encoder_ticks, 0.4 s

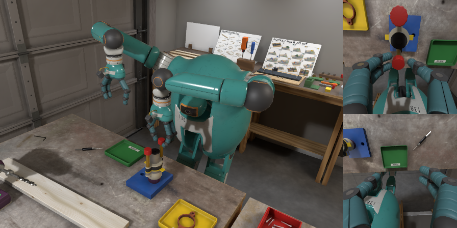R joints 123 80 -85 114 119 -93 151, 384 -222 271, 0 0 -100, -1 -100 0, 79, tips 0 -49 145, 12 48 146, -12 48 147. L joints 110 44 -76 101 -75 89 -11, 415 26 185, 0 0 -100, -4 -100 0, 30, tips 0 24 146, 12 -23 147, -12 -23 146. Torso joints 472. Base. Camera 1101 511 721, -75 -48 -45, -56 83 4
3447,2957,1075,3349,3400,988,3761,79,0,-49,145,12,48,146,-12,48,147,3302,2546,1184,3199,1198,3065,1917,30,0,24,146,12,-23,147,-12,-23,146,472,0,0,2048

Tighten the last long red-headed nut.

3445,2956,1074,3349,3400,990,3761,80,0,-49,145,12,48,146,-12,48,147,3338,2551,1133,3194,1224,3032,2532,30,0,24,146,12,-23,147,-12,-24,146,472,0,0,2048
